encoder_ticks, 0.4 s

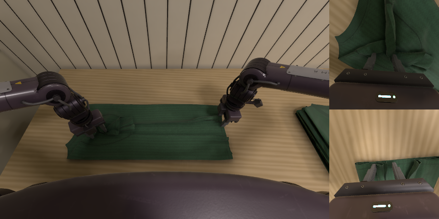R joints 96 57 -117 109 -69 -4 50, 427 -270 27, 0 -1 -100, -100 0 0, 46. L joints 105 69 -126 123 -68 -7 -7, 358 290 37, 0 0 -100, 53 -85 0, 46. Torso joints 707. Base. Head 0 58. Camera 124 0 603, 53 0 -85, 0 -100 0
3143,2698,720,3287,1266,2004,2620,46,3244,2833,612,3451,1270,1965,1973,46,707,0,0,2048,2046,2708

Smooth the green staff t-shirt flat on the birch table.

3160,2719,728,3317,1243,2008,2629,46,3265,2853,624,3468,1241,1979,1973,46,707,0,0,2048,2045,2707
